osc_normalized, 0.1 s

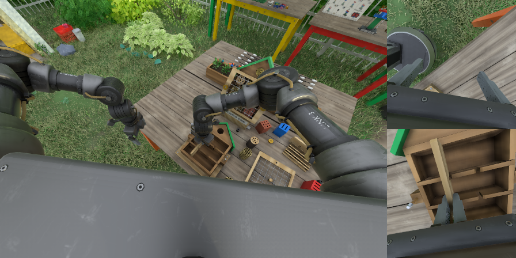R 401 -4 115, 6 -4 -100, -55 -83 0, 8. L 391 325 160, 0 0 -100, 100 7 0, 110. Base. Camera 115 8 777, 48 6 -88, 12 -99 0

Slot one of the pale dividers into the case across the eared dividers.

[0.004, -0.004, -0.013, 0.026, 0.031, 0.000, 1.00, 0.000, 0.000, 0.000, 0.000, 0.000, 0.000, -1.00, 0.000, 0.000, 0.000]
